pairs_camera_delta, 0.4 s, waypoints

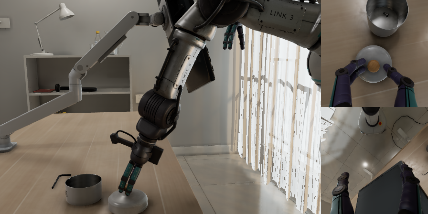R 214 -174 872, 1 99 17, -63 14 -77, 83, tips 0 -50 96, 8 49 97, -8 49 97. L -65 159 618, -37 90 22, 18 -17 97, 29, tips 0 21 96, 8 -20 97, -8 -20 97. Camera 1055, -1 -99 -17

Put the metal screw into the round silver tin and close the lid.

R: position x=+0 y=+0 z=+0 | L: position x=+0 y=+1 z=+0 rotation rx=+0.1 ry=+0.0 rz=+0.0 grip=-11 thumb thumb_x=+0 thumb_y=-6 thumb_z=+0 index index_x=+0 index_y=+5 index_z=+0 middle middle_x=+0 middle_y=+5 middle_z=+0
